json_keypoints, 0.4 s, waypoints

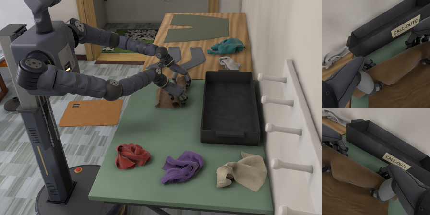R 590 220 16, 3 21 -98, 100 0 3, 30, tips 16 27 123, 21 73 125, 4 71 124, -12 71 121, -28 73 110. L 591 364 16, 3 -20 -98, -100 0 -3, 37, tips 16 -24 123, 21 -76 125, 4 -76 125, -12 -75 121, -27 -76 109. Base. Camera 802 -1345 1019, -16 82 -55, 99 15 -6
{"right": {"points": [587.0, 195.0, 132.9, 565.5, 219.7, 14.9, 615.1, 219.7, 16.3], "thumb": [15.5, 27.0, 123.4], "index": [21.0, 72.5, 125.3], "middle": [4.1, 70.6, 124.3], "ring": [-12.1, 71.5, 121.1], "little": [-28.0, 73.1, 109.8]}, "left": {"points": [587.7, 389.0, 133.1, 563.0, 364.3, 14.8, 619.9, 364.5, 16.6], "thumb": [16.0, -24.3, 123.3], "index": [21.1, -76.3, 125.2], "middle": [4.1, -76.2, 124.6], "ring": [-12.3, -75.4, 121.3], "little": [-27.5, -76.4, 109.1]}, "base": [0.0, 0.0, 0.000]}

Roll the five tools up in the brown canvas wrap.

{"right": {"points": [588.1, 195.0, 126.3, 557.1, 220.3, 8.5, 622.4, 220.2, 9.4], "thumb": [15.0, 16.8, 124.6], "index": [21.0, 76.9, 125.3], "middle": [4.1, 78.1, 125.2], "ring": [-12.6, 78.6, 121.8], "little": [-28.0, 78.5, 109.1]}, "left": {"points": [588.0, 389.4, 126.7, 575.3, 364.3, 9.1, 605.6, 364.3, 9.7], "thumb": [16.4, -36.7, 120.9], "index": [20.5, -65.7, 124.0], "middle": [4.1, -67.8, 124.1], "ring": [-12.3, -68.4, 121.3], "little": [-27.5, -74.6, 109.1]}, "base": [-0.1, 0.0, 0.000]}
